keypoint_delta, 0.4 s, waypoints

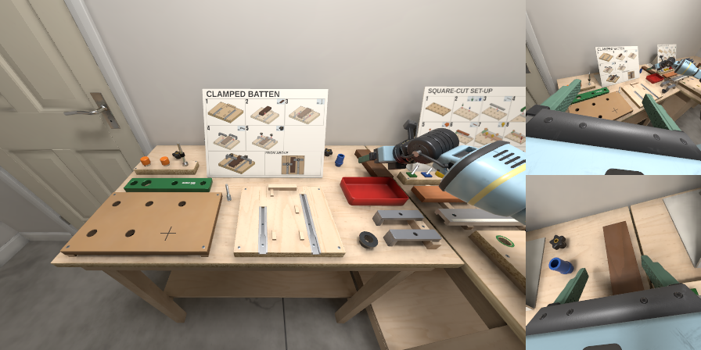R 412 370 525, -2 70 71, 100 0 2, 95. L -392 61 89, 53 23 82, 82 9 -56, 110. Base. Head 0 40. Camera 422, 0 64 77, 100 0 0

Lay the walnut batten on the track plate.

R502525512501500500501500500 L499500499501501501501500501 B500500500 E500500
